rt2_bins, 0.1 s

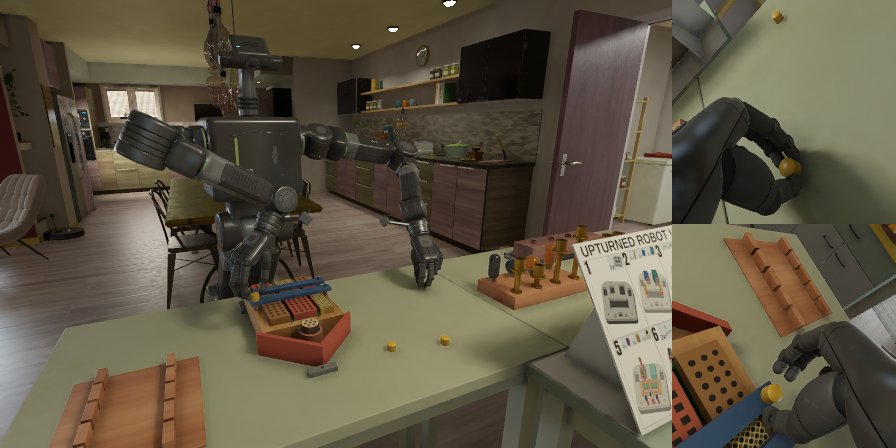R 386 -130 100, -1 -3 -100, 42 -91 2, 33, tips 15 23 125, 24 71 126, 7 71 125, -10 40 66, -21 39 60. L 409 362 18, 1 0 -100, -96 28 -1, 11, tips 15 -31 124, 24 -57 125, 6 -57 125, -10 -40 59, -21 -40 54. Base. Camera 1147 -336 462, -84 47 -26, 49 87 -1

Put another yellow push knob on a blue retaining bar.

0 131 131 134 128 128 133 162 128 128 128 128 128 128 128 128 128 128 128 128 128 128 128 128 124 136 128 128 128 255 128 128 128 128 128 128 128 128 128 128 128 128 128 128 128 128 128 128
